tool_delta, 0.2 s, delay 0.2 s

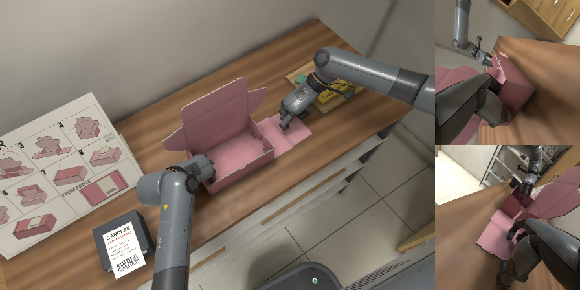R 173 856 536, -9 100 -4, -88 -10 -47, 28, tips 18 16 108, 27 77 109, 6 44 75, -13 40 67. L -112 822 356, -15 91 39, -88 6 -47, 3, tips 17 -37 122, 24 -57 123, 6 -57 123, -14 -43 57. Base. Camera 858, -7 88 48, 100 7 0

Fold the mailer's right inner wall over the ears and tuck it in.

R500511498499501500501t500500501i500500500m500500500r500500500 L502501507500501500497t504477490i499512495m500511495r500500500 B500500500
